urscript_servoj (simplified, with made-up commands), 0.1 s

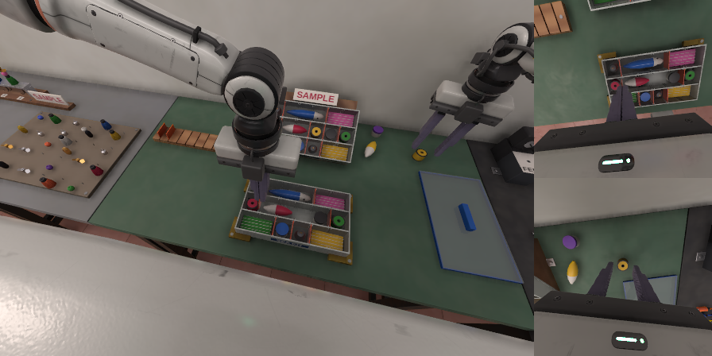R joints 92 32 -105 50 -80 80 -148, 612 -325 47, 0 0 -100, -26 -97 0, 46. L joints 110 25 -114 119 99 -69 88, 354 78 79, 0 0 -100, 0 -100 0, 0. Torso joints 328. Base. Camera 139 15 484, 54 12 -84, 22 -98 0
right: servoj([1.5971, 0.5602, -1.8335, 0.8669, -1.3919, 1.3993, -2.5915])
right: rq_move(164)
left: servoj([1.9183, 0.4440, -1.9845, 2.0706, 1.7366, -1.1997, 1.5313])
left: rq_move(254)
set_torso([0.328])
set_base([0.000, 0.000, 0.0000])

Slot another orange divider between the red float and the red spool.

right: servoj([1.5852, 0.5540, -1.8332, 0.8555, -1.3935, 1.3895, -2.5955])
left: servoj([1.9084, 0.4409, -1.9907, 2.0728, 1.7225, -1.1925, 1.5307])
set_base([0.000, 0.000, 0.0004])
